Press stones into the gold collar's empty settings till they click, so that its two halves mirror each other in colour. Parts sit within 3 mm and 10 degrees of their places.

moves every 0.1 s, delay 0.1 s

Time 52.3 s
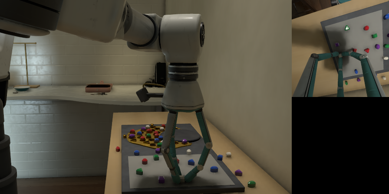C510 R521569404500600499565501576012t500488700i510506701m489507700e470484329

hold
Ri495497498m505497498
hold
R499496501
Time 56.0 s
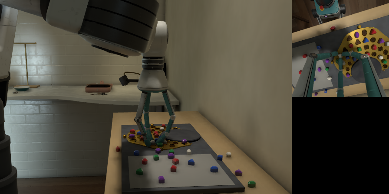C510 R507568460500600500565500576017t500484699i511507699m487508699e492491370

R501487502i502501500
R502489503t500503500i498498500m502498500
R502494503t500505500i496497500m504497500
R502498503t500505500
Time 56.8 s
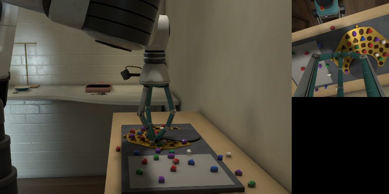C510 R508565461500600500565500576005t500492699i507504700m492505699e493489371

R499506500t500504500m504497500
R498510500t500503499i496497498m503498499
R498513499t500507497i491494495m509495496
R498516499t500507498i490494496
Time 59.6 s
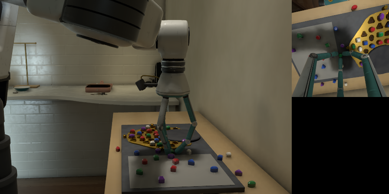C510 R519569444500600500558500581015t500486700i511506700m488507699e489487358

Rt500505500i495497500m504497500
Rt500506500i499500500m500499500
Rt500503498i495497497m504497498
Rt500504498i494496497m505497498
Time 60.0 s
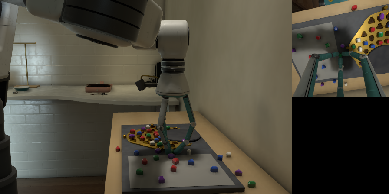C510 R519569444500600500558500581012t500489701i510506700m489506700e489487358

R499498501m506497498
R499494501i495497498
R499489501
R499484501
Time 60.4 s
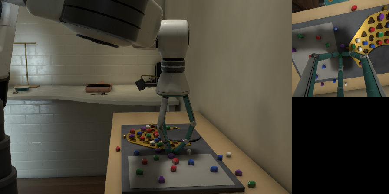C510 R519568444500600500558500581011t500488699i510505699m490506700e489487358

R500483505500496500500
R501485511500489500500
R504490522500483500500
R506493533499479500500
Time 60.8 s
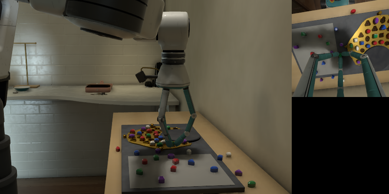C510 R520563447500600500550500587011t500488699i510505699m490506700e491484361

R508496540499478500500
R508499543500478500500
R507503537500478500500
R505505528500478499500
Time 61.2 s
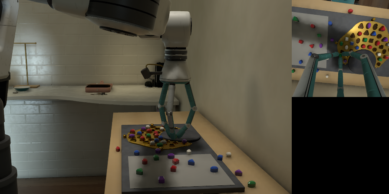C510 R522563459499600500529501596011t500488699i510505699m490506700e494483371

R502505517500482499500t500503499i494498498
hold
R499501503
hold
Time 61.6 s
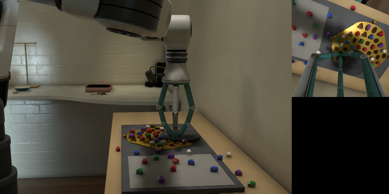C510 R524564465500600499511501599011t500488699i510506700m490506700e495484378

hold
R499504501t500505498i493497497m507496497
R499508501t500506498i491496497m508495497
R499510501500499500500
R500508501t500504499i493497498m506496498
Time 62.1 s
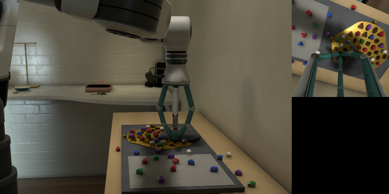C510 R523566465500600500511500599010t500489699i509506699m490506699e495485378

R500505501t500501499i498499499m502499499
R500503501500500500500t500499500i501500500m499500500
R499502501t500499500i501501500m499501500
Rt500498500i502501500m498501500
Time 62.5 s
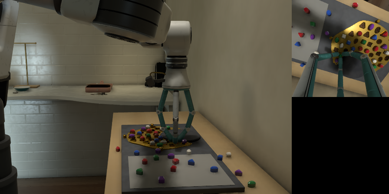C510 R524568465500600500510500599012t500488699i511506700m489507700e495486378

R499498501t500498500m498501500e501496500
R499496501
R499491501t500498500i501501500
R499488501t500499500
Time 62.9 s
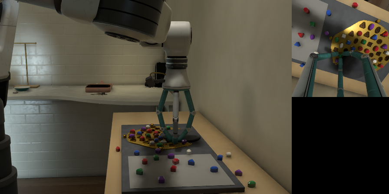C510 R524568465500600500510500599016t500486699i512507699m487508700e495485378

R499488502
R500490504t500501501i498498500m503498500
R500494505t500504501i496497500m504497500
R500498505m504497500
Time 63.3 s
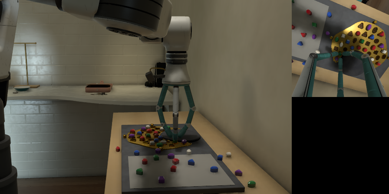C510 R524565465500600500510500599016t500485699i512507699m488507700e496483378

Rt500506500i496498500m505497500
R499502502t500506500i496498500m505497500
R499502501t500506500i496498500m505497500
R499503501t500505500i496498500m504498500
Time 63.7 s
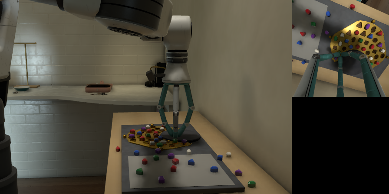C510 R524565466500600500510500599001t500493700i506504700m494503700e496484379

R499506501t500505498i496497498m505497498
R498510500t500507497i493496497m508495496
R498513499t500508497i490494496m510494495
R497516499t500508498
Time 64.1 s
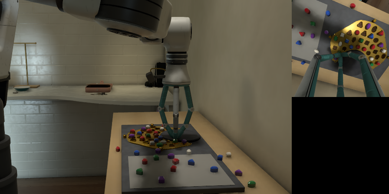C510 R524566466500600500510500599000t500496699i505504700m495503700e496484379

R498515500m510493496
hold
Rt500505499m509493496
Ri491493496
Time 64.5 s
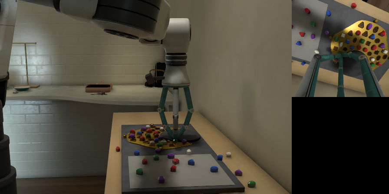C510 R524566465501600500510500599000t500498698i505505700m496505700e495485379

Ri491494496
hold
R498507502i491493496
R498495502m510492496
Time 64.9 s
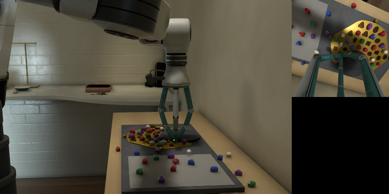C510 R524566465501600500510500599000t500498697i505505700m495505700e496485379

R500486498500501500500t500504500i493494497m508493496
R505483490500502499500t500497500i499498498m501498498
R513482478500504498500t500490500i507503499m493503499
R521487465500506497500t500488501i509505500m490505500
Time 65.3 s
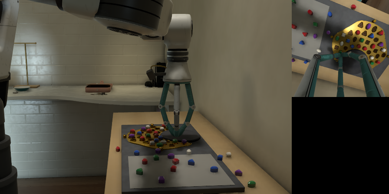C510 R526562463501600500512500599003t500492699i507504699m494504699e495483376

R528492456501508497500t500491501e493491465
R531495452501509496500
R532499451501509496500
R532502451500509496500
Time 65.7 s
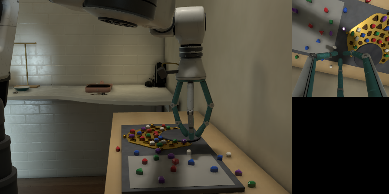C510 R536560447505600500522499598021t500483700i514508699m485508700e493480364

R532504451500508496500
R532506451501508496500
R531509452501508496500
R529511455501508496500
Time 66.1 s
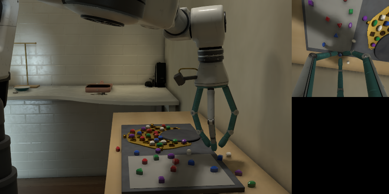C510 R546562432509600501530497595021t500483700i514508699m485508700e490480357

R525512462500507496500e491503484
R518513473500505497500
R511510483500503498500
hold
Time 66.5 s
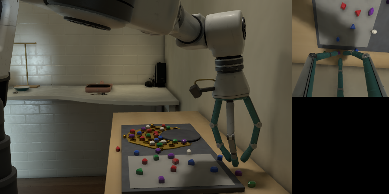C510 R555567419513599501537494593021t500483700i514508699m485508700e486482350

R501502498
hold
hold
hold
R499505502t500501500m501500500
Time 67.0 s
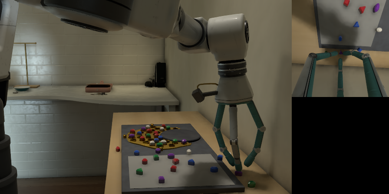C510 R556568419513599501537494593021t500483700i514508699m485508700e486483350

R499510502500498499500t500504499i496497499m505497499
R499512502t500502500i499499500m501499500
R499509501t500503499i496498499m504497499
R499505501t500501500i499500500m501499500
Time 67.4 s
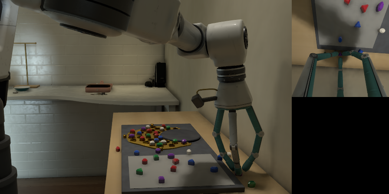C510 R556571419513599501536494593016t500486699i512507699m488507699e486484350

Rt500504500i497498500m504498500
Rt500503501i497498501m503498501
Rt500504501m504498501
Rt500501499i498499499m503499499
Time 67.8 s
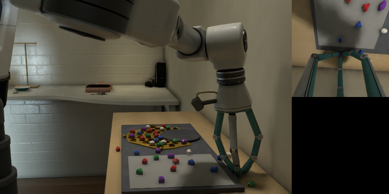C510 R556572419514599501536494593009t500489700i510506700m491505700e486485350

Rt500503498i496498498m505498497
hold
Rm504498498
R500497501
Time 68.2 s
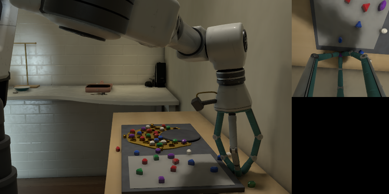C510 R556572419514599501536494593009t500489699i510505699m491505699e485485350

R501494501
R502489501
R501485501
R497481504
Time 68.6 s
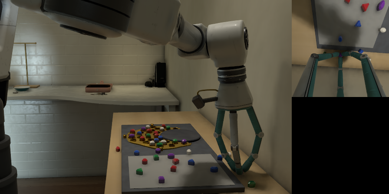C510 R556570419514599501536494593009t500489699i510505699m491505699e486484350

R489479510499500501500
R478481520499501502500
R467485530499502503500e505495507
R458489538500502503500e505497508
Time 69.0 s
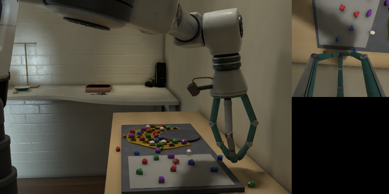C510 R552564423512599501536495593009t500489699i510505699m491505699e486482350

R454491541500502504500e506499511
R453492542500502504500e507501514
R453494542500502504500e507503517
R453495543500502504500e508504520
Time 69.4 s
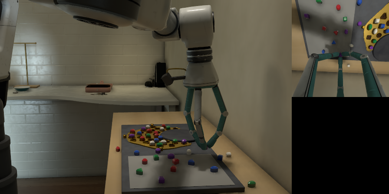C510 R537561436509600500539496592009t500489699i510505699m491505699e488481354

R453497543500502504500e508505522
R453499542500502504500
R453501542500502504500
R454503541500502504500t500502500i496498498m503497499
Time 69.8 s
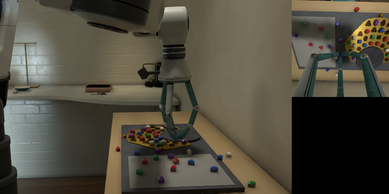C510 R521561450504600500541498591009t500489699i510505699m491505699e491483361

R456505539500502504500
R463506534500502503500
R472508525
R482507516500501501500
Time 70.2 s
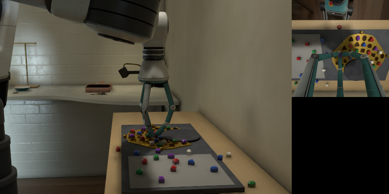C510 R506563464500600500543500590009t500489700i509505699m491504699e494487373

hold
hold
hold
hold
R499504501t500505498i495496498m507497497
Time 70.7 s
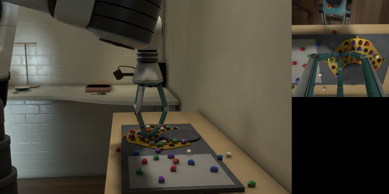C510 R503564465500600500544500590009t500489700i509505699m491504699e494488374

R498508501i494496498
R498510501t500505498
R499508501t500504498i495497498m505497498
R499506501t500501500i498499500m502499500
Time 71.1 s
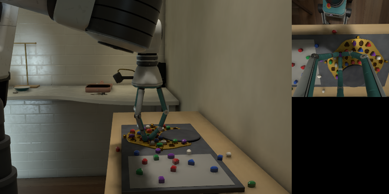C510 R503567465500600500544500590008t500489699i509505699m491505699e493490375

R499504501t500499500i501500500m499500500
Rt500499500i501501500m499501500
Rt500498500i502501500m498501500
R499500500t500498500i503502500m498501500
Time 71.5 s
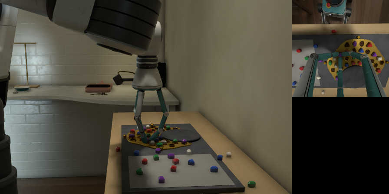C510 R503568465500600500544500590010t500488699i509505698m490505699e493490375

R499497500t500498500
R499493501i504502501m498501500
R499488501
R499488503m499501500
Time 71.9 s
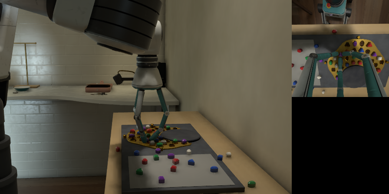C510 R503567465500600500544500590016t500485699i513507699m488506699e493490374

R500489504t500502501i499500501m502499501
R500494505t500504500i497498500m504498500
R500498504t500505500i496498500m504498500
R500501503t500505500i496498500m505498500
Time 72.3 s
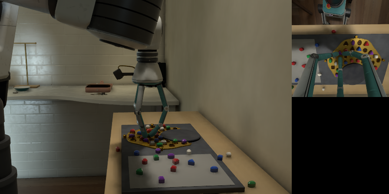C510 R503564466500600500544500590009t500489699i510506699m491505699e494489375

R499502502t500505500i496498500m504498500
R499502501t500505500i496498500m504497500
R499503501t500505500i496498500m504498500e500498499
R499506500i496498500
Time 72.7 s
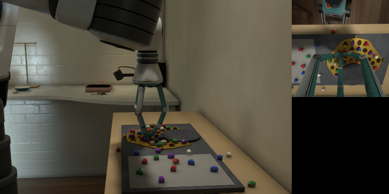C510 R503565467500600500544500590001t500494700i507504699m495503700e494489376

R499509500t500502499i499499500m502498499
R498513500t500506498i494496497m508494496
R498516500t500507498i491494496m510493495
R498515500
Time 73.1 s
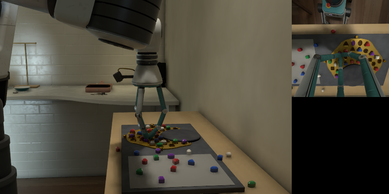C510 R503566466500600500544500590000t500497698i506504700m496504700e494489376

hold
hold
hold
R499501502
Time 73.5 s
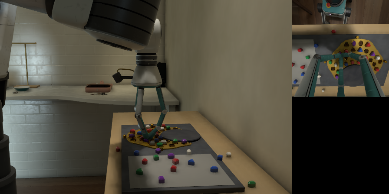C510 R503566466500600500544500590000t500498697i505505700m496505700e494489376

R500490501
R504484494t500500501i497496497m504495497
R509481485t500492500i504501499m495500499
R518483470t500487500i509504500m490504500
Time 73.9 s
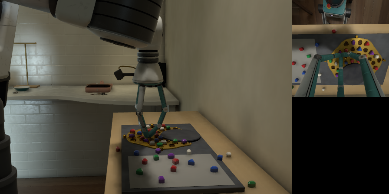C510 R505563465500600500544500590000t500494699i506504699m495504699e494487374

R525489459500499500500i509505501m490505500
R531493452
R532496450t500498500
R533499450499499500500
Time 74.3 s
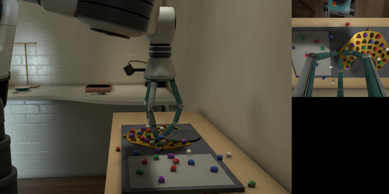C510 R514560449500600500543500590022t500483699i515509700m485509699e491484361

R533502451e487492466
R531505453500498500500
R529508457
R522510466
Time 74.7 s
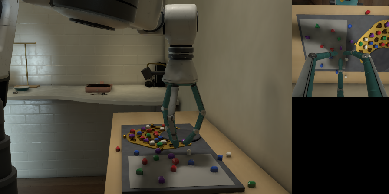C510 R525562433499600500541500591023t500482699i515509700m485509699e486482350

R515510477499500499500
R508507488
hold
hold
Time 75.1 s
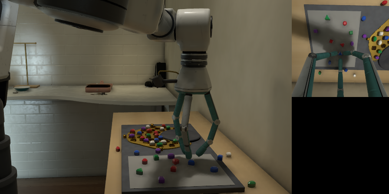C510 R530564427500600500542500591023t500482699i515509700m485509699e485483347

hold
R499505502t500502500i498499500m502499500
R498511502t500503499i496497499m504498499
R499513502t500503499i495497498m504497499
R499509501t500503500i498499500m502498500
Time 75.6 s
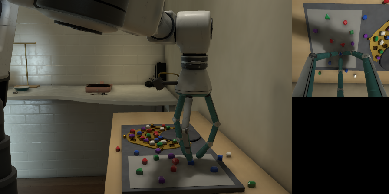C510 R529567427500600499541501591017t500485699i512507699m488507699e484484348

R499505501t500503501i498499501m502499501
R499503501t500503501i498499501m502499501
Rt500504500i496498500m503498500
Rt500505500i496498500m504498500
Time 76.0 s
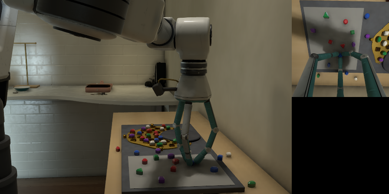C510 R529569427500600500541500591011t500488700i510506699m490506699e484485348

Rt500502499i498498499m503499499
Rt500503499i496497498m505497498
hold
Rt500503499
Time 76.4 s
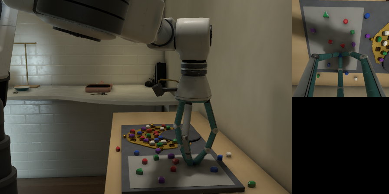C510 R530569427500600500541500591009t500489700i509505700m491506700e484485348

R499497501
R499494501
R499489501
R499484501
R496482505
